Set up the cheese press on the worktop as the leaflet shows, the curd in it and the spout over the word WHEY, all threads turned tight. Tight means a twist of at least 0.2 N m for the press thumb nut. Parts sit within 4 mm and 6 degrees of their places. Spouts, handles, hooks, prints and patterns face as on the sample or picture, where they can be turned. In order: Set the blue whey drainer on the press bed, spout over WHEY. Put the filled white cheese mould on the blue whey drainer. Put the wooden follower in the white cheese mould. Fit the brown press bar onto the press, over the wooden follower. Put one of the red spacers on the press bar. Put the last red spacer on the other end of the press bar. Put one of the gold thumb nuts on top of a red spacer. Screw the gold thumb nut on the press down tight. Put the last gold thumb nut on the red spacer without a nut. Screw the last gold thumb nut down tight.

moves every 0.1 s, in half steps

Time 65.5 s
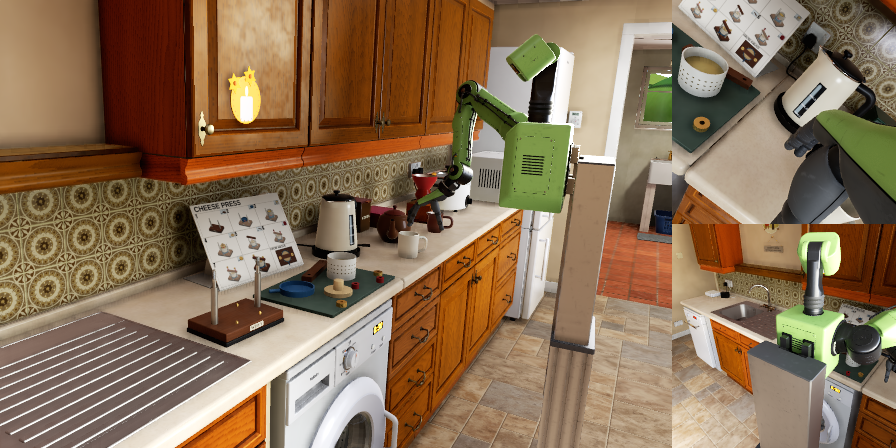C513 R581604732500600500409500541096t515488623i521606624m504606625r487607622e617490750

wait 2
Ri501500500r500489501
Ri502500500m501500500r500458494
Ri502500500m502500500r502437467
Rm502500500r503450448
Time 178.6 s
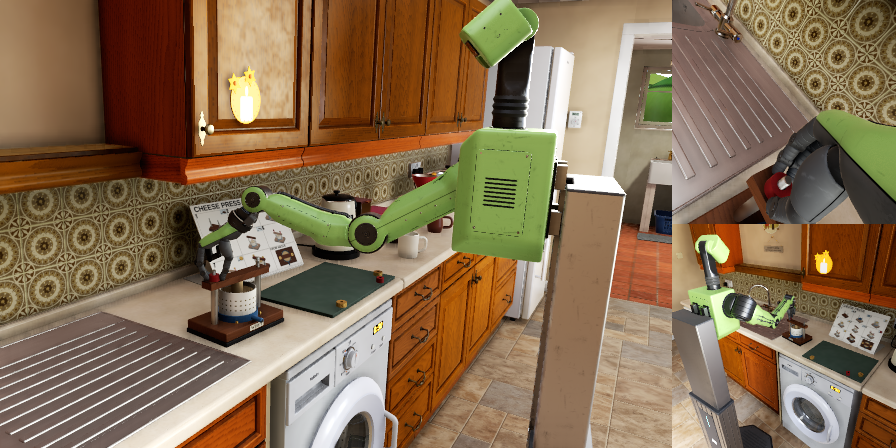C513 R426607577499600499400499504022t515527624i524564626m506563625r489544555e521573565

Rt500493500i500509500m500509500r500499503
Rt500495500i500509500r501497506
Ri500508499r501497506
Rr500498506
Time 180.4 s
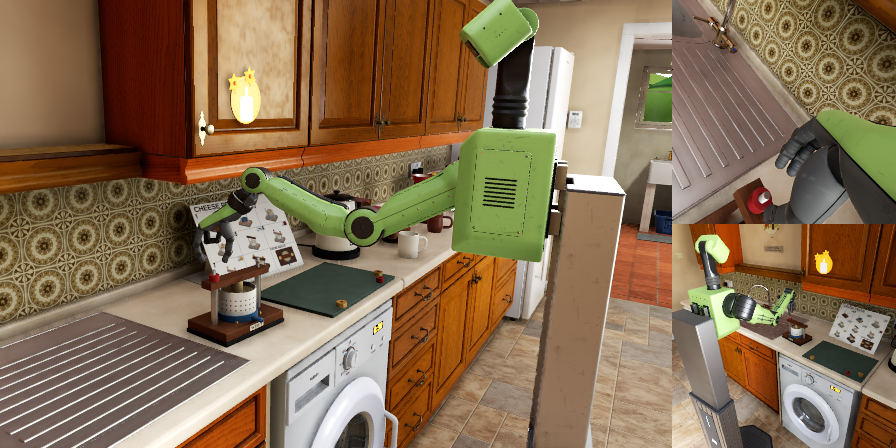C513 R426596577499600499400499503039t515520624i524574625m506574625r490540566e518569565

R532496559495520496500
R546496583494530493500
R553496592494534493500
R557500594495536492500
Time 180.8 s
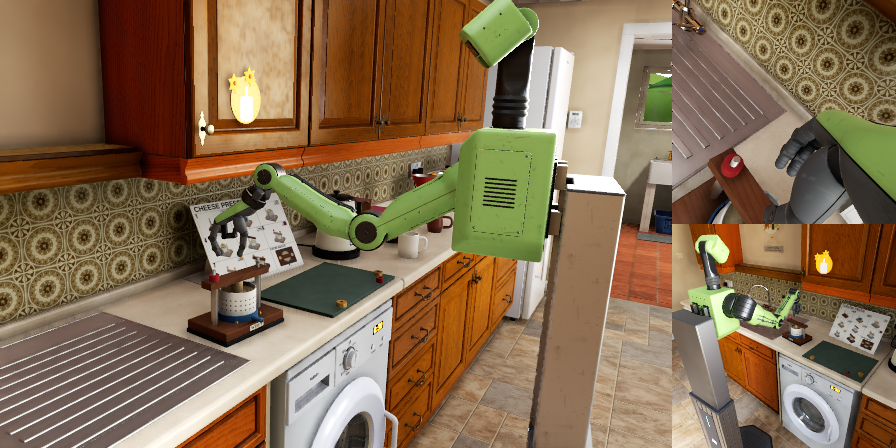C513 R435595592502600495403503522039t515520624i524574625m506574625r490540566e522574572

R560502592495538492500
R560508590495538492500
R561512589496538492500
R562516587496538492500
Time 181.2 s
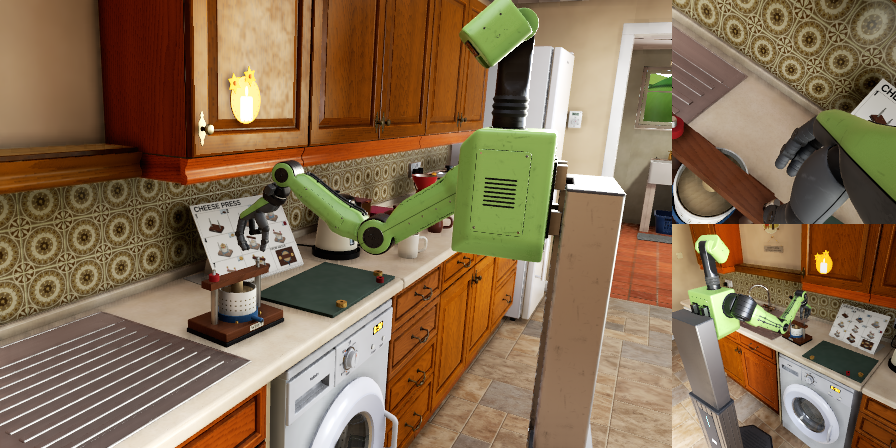C513 R446596608505599490411509545039t515520624i524574625m506574625r490540566e529578583

R564520586496538492500
R564524581498538493500
R565528579498538493500
R565528577500538494500
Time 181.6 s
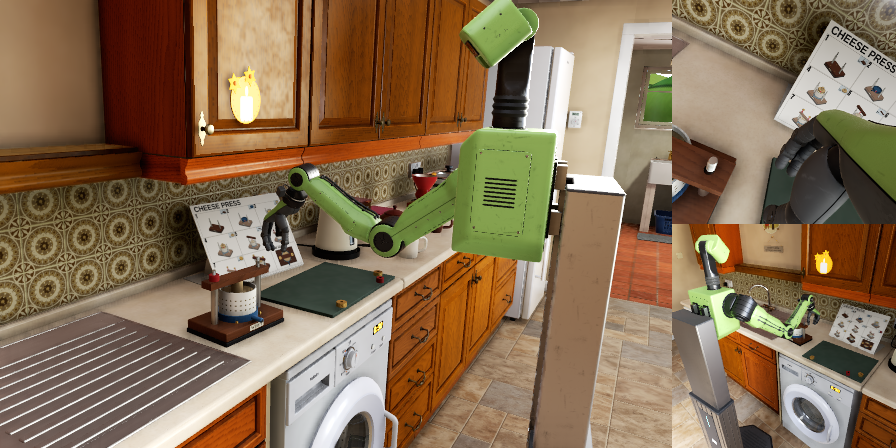C513 R461601626506599485430515570039t515520624i524574625m506574625r490540566e537582592

R569530574500538496500
R569532572501538496500
R572532571501536496500
R574532572502538494500
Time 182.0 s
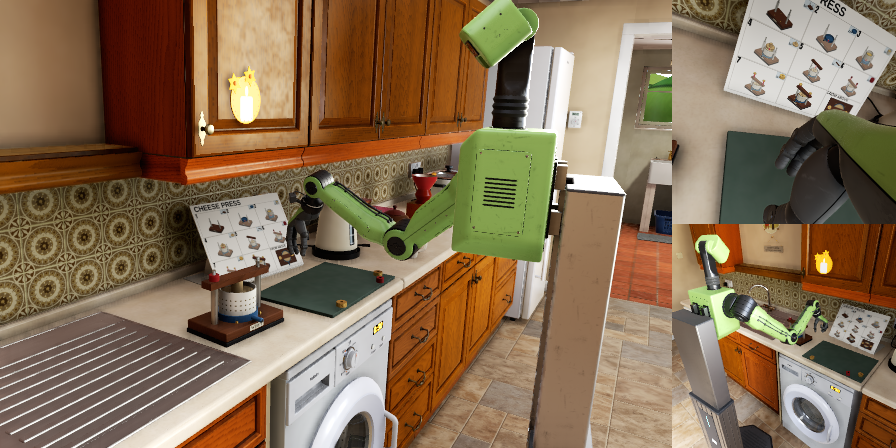C513 R476608641505599484452516586039t515520624i524574625m506574625r490540566e547585600

R573530569502538494500
R573530567504538495500
R575532568506538496500
R576532566506538496500
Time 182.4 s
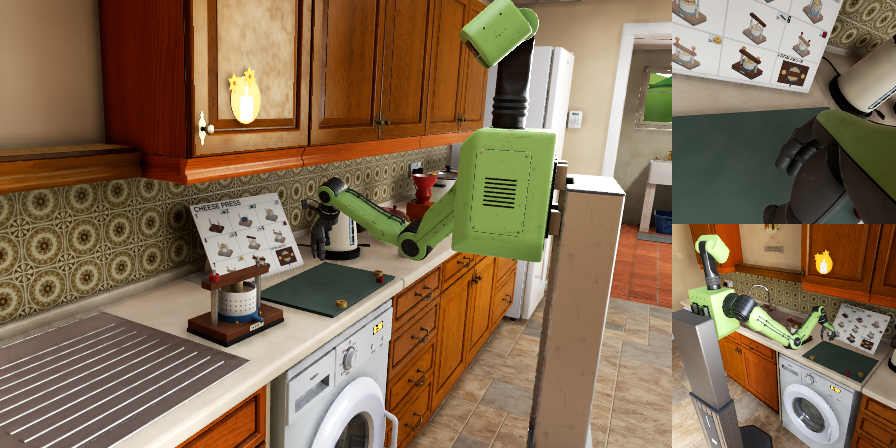C513 R491615655504599485478516596039t515520624i524574625m506574625r490540566e558587607

R576530564506538496500
R576528564506538496500
R577528562508536496500
R578528561508538496500
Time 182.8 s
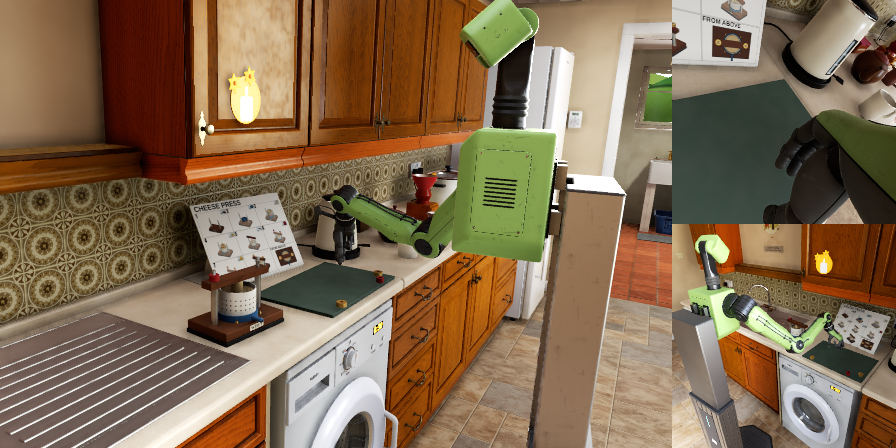C513 R507621669502599488506512599039t515520624i524574625m506574625r490540566e567586613

R581530558509538499500
R581528558509538499500
R584530556510536497500
R582530554509536499500
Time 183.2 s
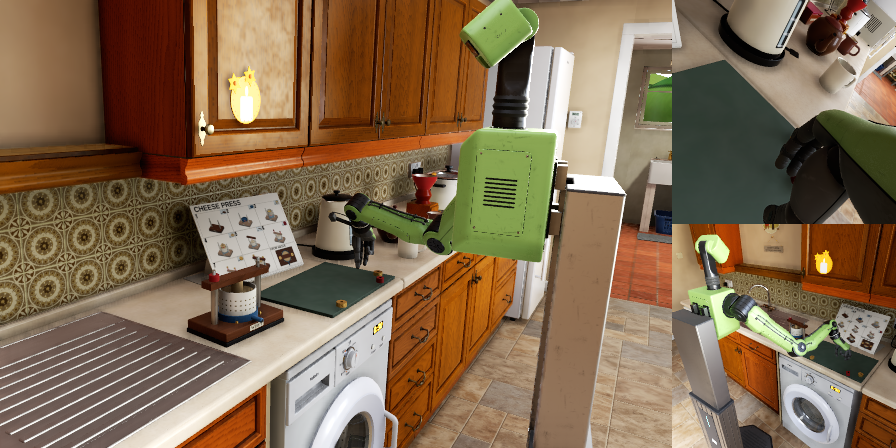C513 R524627681501600493533506594039t515520624i524574625m506574625r490540566e576585617

R579530551511536500500
R570528541509530499500
R557522531508524501500
R532514516
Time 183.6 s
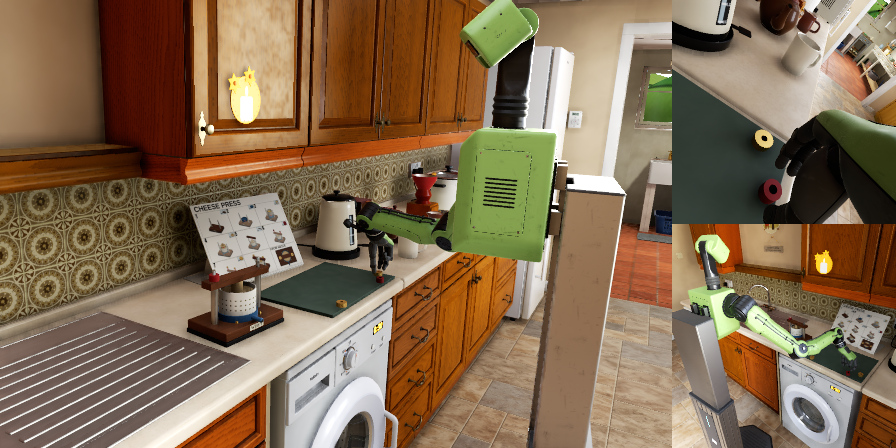C513 R538634690500600499553500585039t515520624i524574625m506574625r490540566e582583620

R513504505503504499500
hold
R498498499500500500500
hold
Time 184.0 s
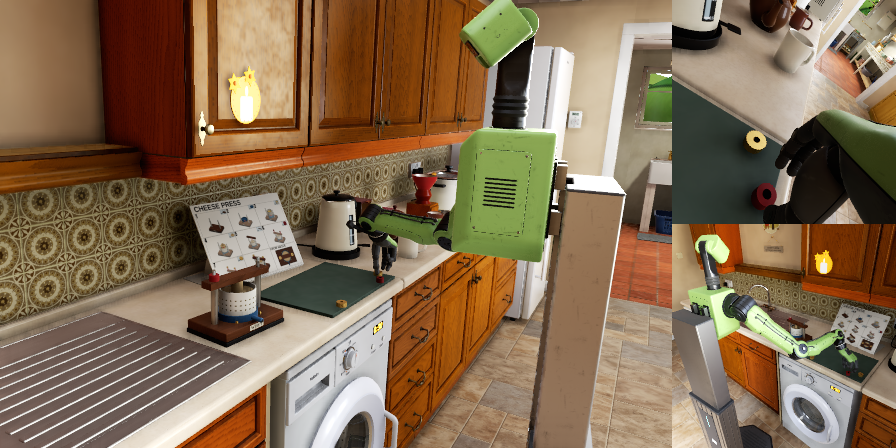C513 R540634691500600500555500584039t515520624i524574625m506574625r490540566e582583620

hold
hold
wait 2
R499500497
hold
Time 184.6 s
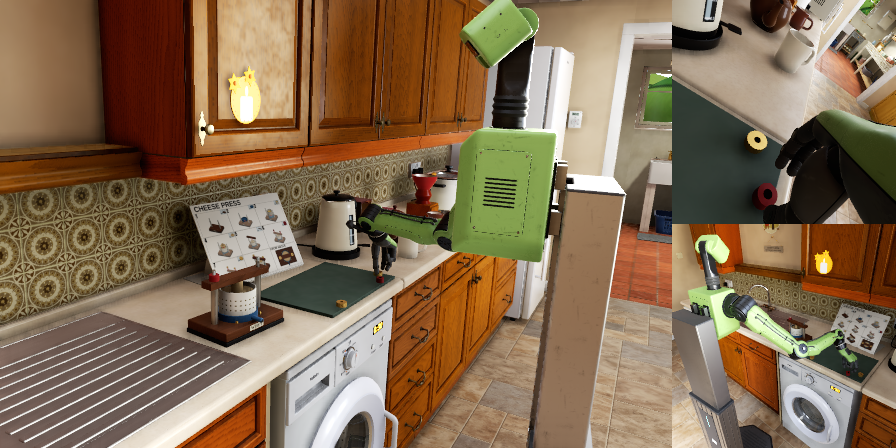C513 R540634691500600500555500584039t515520624i524574625m506574625r490540566e582583620

R501500498
hold
hold
R500514500500494500500
R497530501500488500500
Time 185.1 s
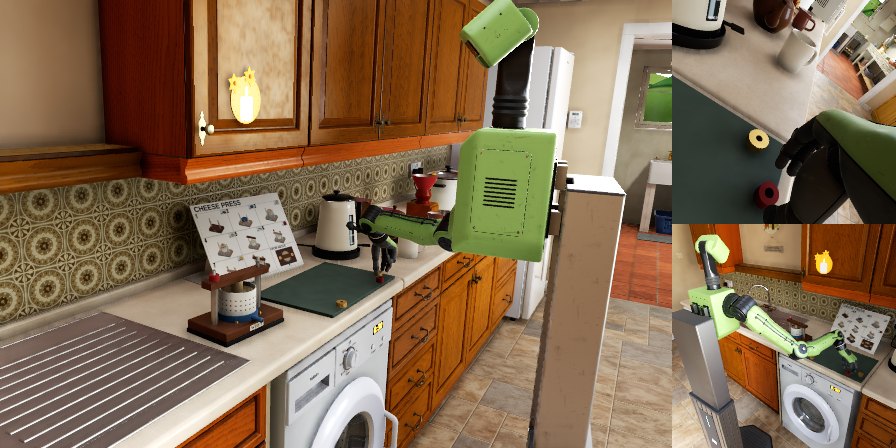C513 R540636691500600500552500585039t515520624i524574625m506574625r490540566e583584620

R500534500500488500500
R500528500500490500500
R500522500500492500500
R500516500
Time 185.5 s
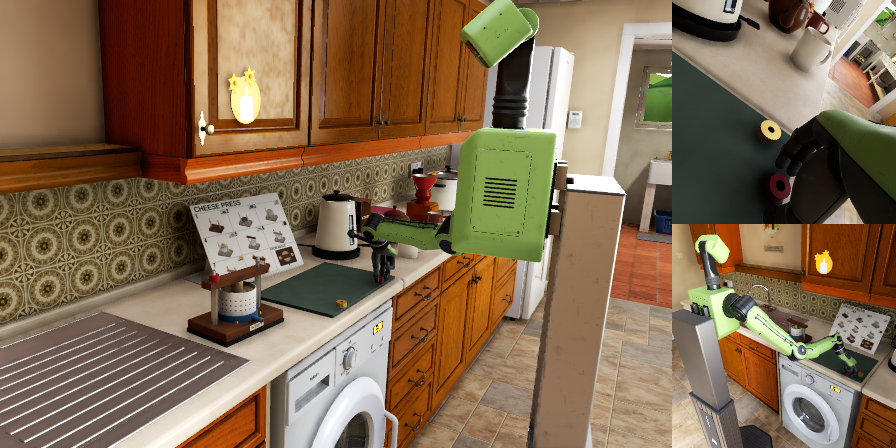C513 R540642691500600500546500589039t515520624i524574625m506574625r490540566e583585618

R500508500500498500500
hold
hold
Rt500504500i500497500m500496500
Rt500505500i500496500
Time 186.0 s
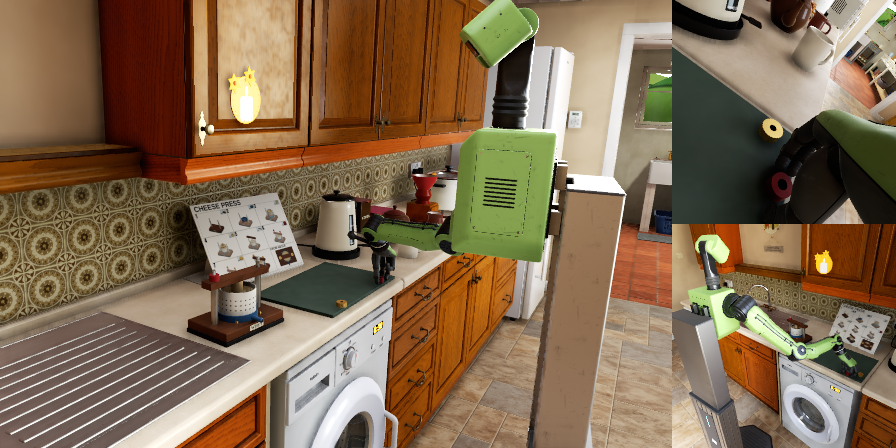C513 R540642691500600500546500589038t515520624i524573625m506573625r490540566e583586618

Rm500495500
Rt500504500i500496500m500495500
Rt500503500m500495500
Rt500503500i500497500m500495500
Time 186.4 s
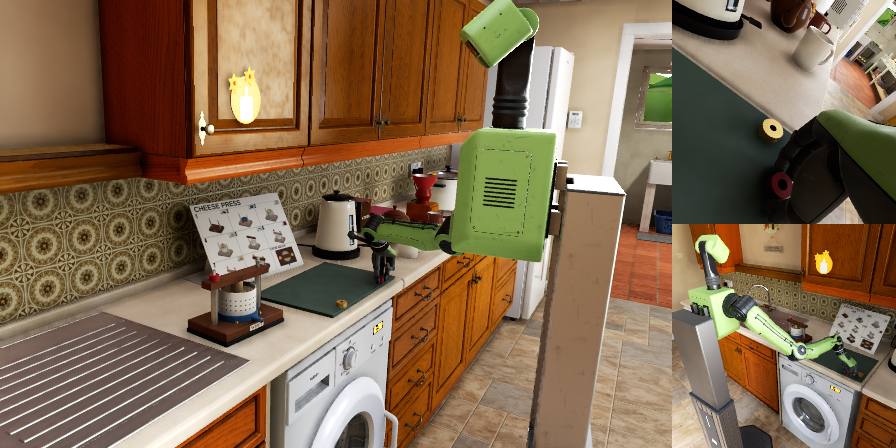C513 R540642691500600500546500589027t515525624i524568625m506567625r490540566e583586618

Rt500503500i500497500m500495500
Rt500504500i500497500m500495500
Ri500497500m500495500
Rt500499500i500497500m500501500
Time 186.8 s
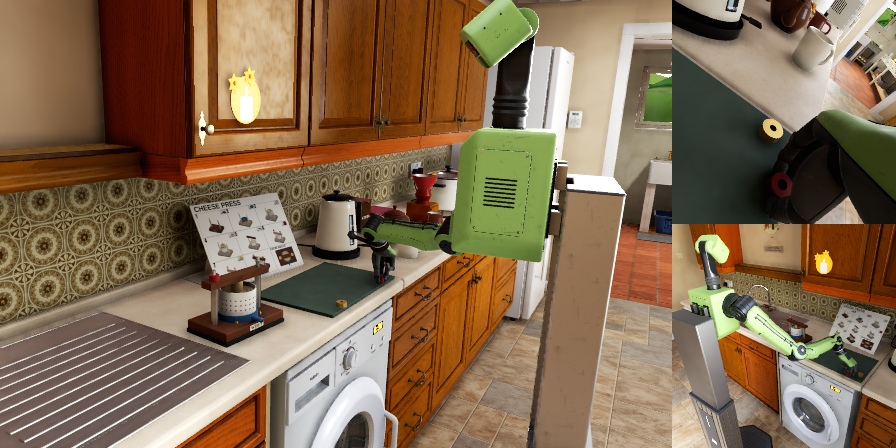C513 R540642691500600500546500589021t515528624i524564625m506562626r490540566e583586618

Ri500497501
Ri500496501
Ri500498500
Rt501508499i500498499m500496499
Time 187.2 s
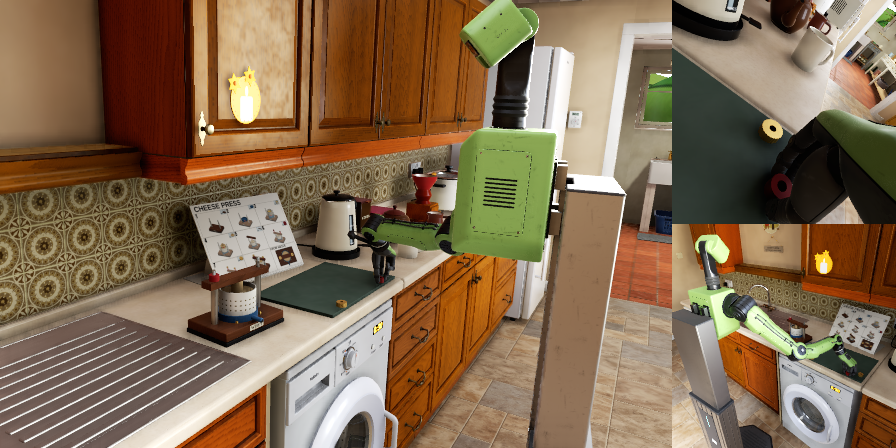C513 R540642691500600500546500589022t515526624i524562626m506564625r490540566e583585618

Rt501515497i499496498m500493498r500500497
hold
Ri499493498m499494498r500500497
Rt501512497m499493498r500500497
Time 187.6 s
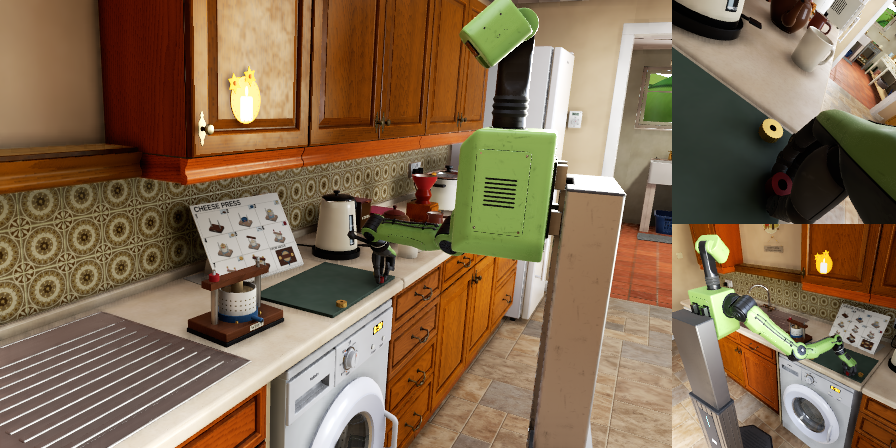C513 R540642691500600500546500589018t515529624i524562625m506562625r490540563e583586618

Rt501513497
Rt501513496m500493497r500500497
Rt501514496r500501497
R498498499i499493498
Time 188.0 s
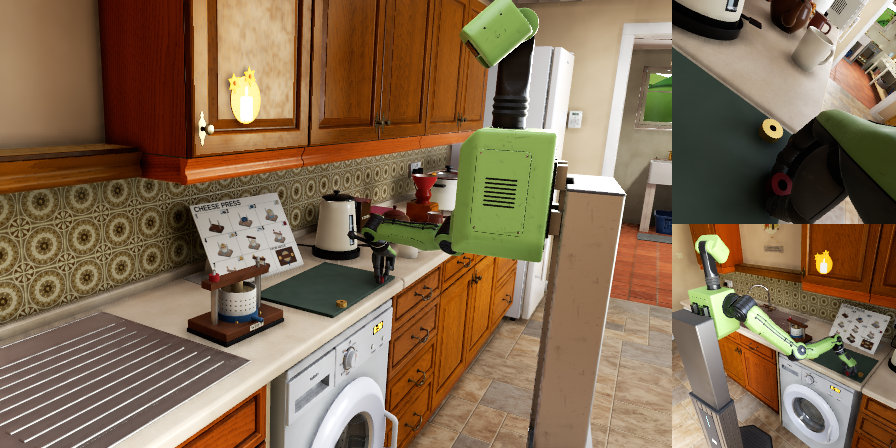C513 R540642691500600500546500589018t515529624i524562625m506561625r490540560e583586618

R498486499500504500500t501515496r500501498
R495470496500508500500i498492498r500501498
R480456486500502500500m500493497
R464448472498490499500i498492497r500501499
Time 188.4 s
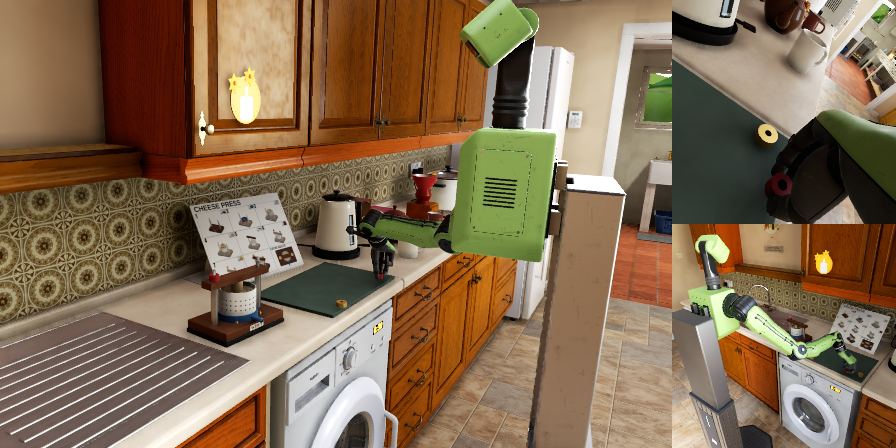C513 R538637690500600500548500588018t515529624i524562626m506561625r490542557e583585619

R446452457498476499500t501516495m500492497r500501499
R434462448497466501500
R429468444497462501500t501517495
R429466444496462500500
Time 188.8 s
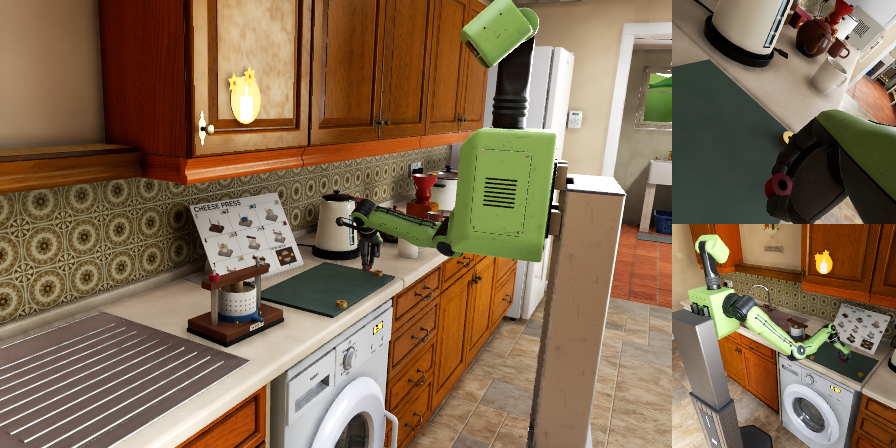C513 R525628680500600499528501596018t515529624i523561625m507561625r490543556e581587616

R430466442497460501500
R430466442497460501500
R428468440497460501500
R428466440497460501500
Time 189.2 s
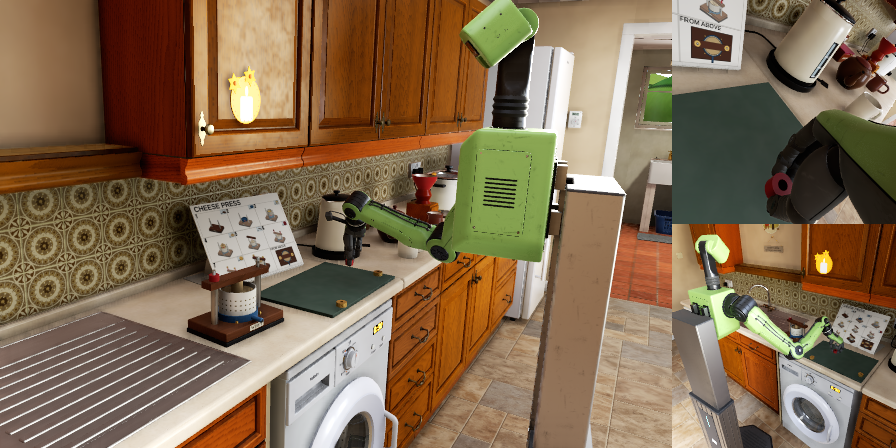C513 R511621668500600497500503600018t515529624i523561625m507562625r490543556e576590612

R428466440499460502500
R427464437499462504500
R427464437499462504500
R428466435499460502500
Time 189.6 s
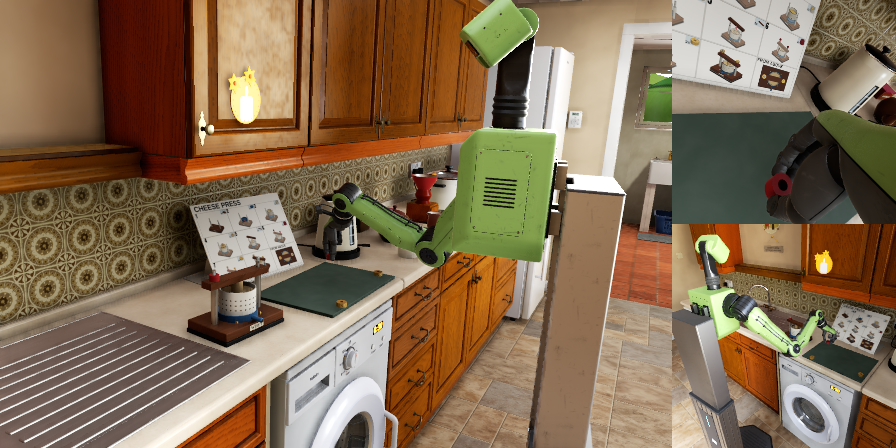C513 R496613656500600496471503596018t515529624i523561625m507562625r490543556e567591607

R428464435499460502500
R427464433499460502500
R427464431499462502500
R427464431499462502500
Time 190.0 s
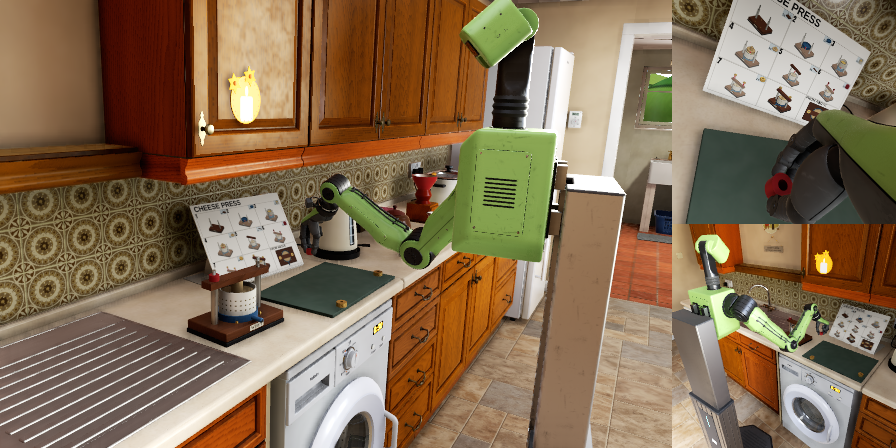C513 R483607644500600497448503585018t515529624i523561625m507562625r490543556e556591600

R426462430502460501500
R426462428502460501500
R427462426502460501500
R425462426502462501500
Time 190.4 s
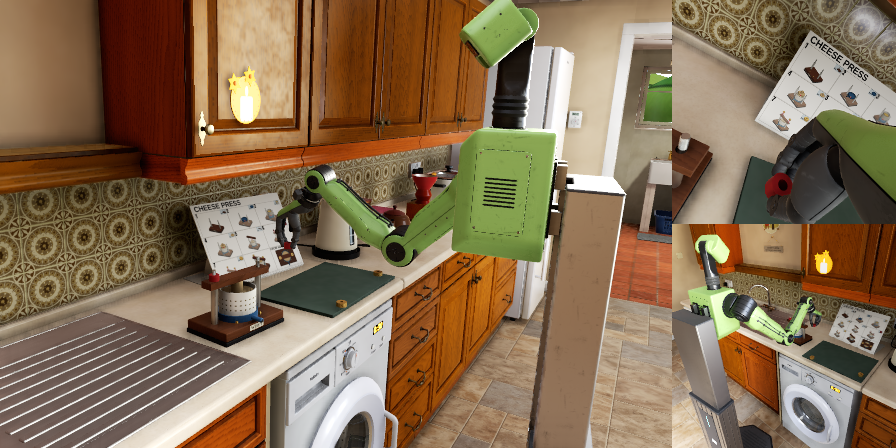C513 R465598628500600498423502564018t515529624i523561625m507562625r490543556e543587592

R425462426502462501500m499491496
R431468428504464501500
R450496445502474501500
R470526466502484501500
